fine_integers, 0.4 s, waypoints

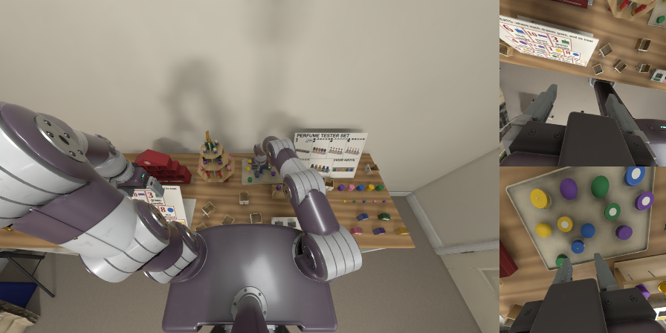R 541 -58 79, 0 0 -100, -2 -100 0, 43. L 249 357 436, 0 0 -100, 0 -100 0, 94. Base. Head 0 57. Camera 12 1 961, 54 0 -84, 0 -100 0
54147,-5814,7928,31399,-243,12,4330,24908,35676,43572,31407,-1,-27,9400,0,0,0,-13,9941

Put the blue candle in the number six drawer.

55211,-4910,6054,31122,-3902,-42,4330,24961,35689,43560,31415,-1,-21,9400,17,-1,2,-9,9941
